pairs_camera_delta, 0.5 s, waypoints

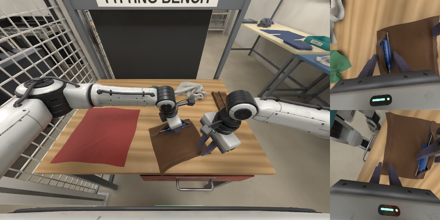R 157 166 465, -13 69 71, -34 -71 62, 24. L 50 78 573, 19 45 87, 33 81 -49, 62. Base. Head 0 49. Camera 1368, 0 -66 -75

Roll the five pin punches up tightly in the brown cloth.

R: position x=+0 y=+1 z=+0 rotation rx=-0.2 ry=-0.2 rz=+0.0 | L: position x=+0 y=+1 z=+7 rotation rx=-5.6 ry=+1.2 rz=-1.4 | base forward=+0 left=+0 turn_left=+0.0 | head pan=+0.0 tilt=-0.1
